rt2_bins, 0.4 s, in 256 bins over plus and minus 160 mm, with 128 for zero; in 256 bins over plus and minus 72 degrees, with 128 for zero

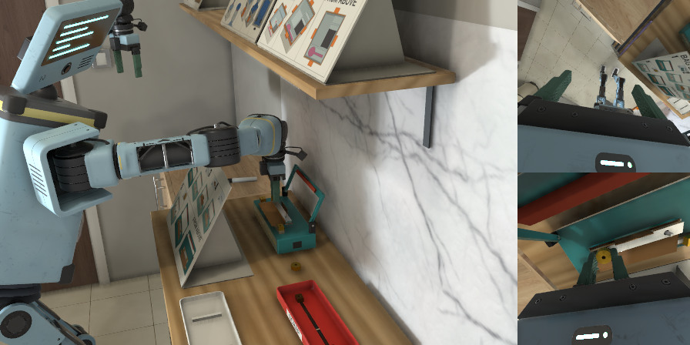R 629 -295 95, -1 1 -100, -55 -83 0, 25. L 451 192 455, 0 0 -100, 0 -100 0, 110. Base. Camera -401 -1426 799, 60 70 -38, 74 -67 -5

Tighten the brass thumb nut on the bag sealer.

0 128 128 128 127 128 38 254 128 128 128 128 128 128 0 128 128 128
